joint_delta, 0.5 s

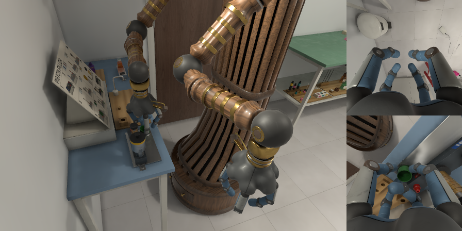R joints 29 41 -97 98 41 -92 83, 510 38 845, -1 0 -100, 98 -20 -1, 0, tips 0 -39 178, 30 1 182, 0 -26 114, -30 1 182. L joints -27 41 99 115 -43 -104 -56, 416 546 924, -2 -2 -100, -86 -50 2, 40, tips 0 30 179, 30 0 179, 0 -30 179, -30 0 179. Torso joints 511. Base. Camera 775 732 1514, -40 -66 -63, -86 51 2

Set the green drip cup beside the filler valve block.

R500497498494496506497500t500500500i503500500m500500500r496500500 L500500500500500500500501t500500500i500500500m500500500r500500500 B500500500
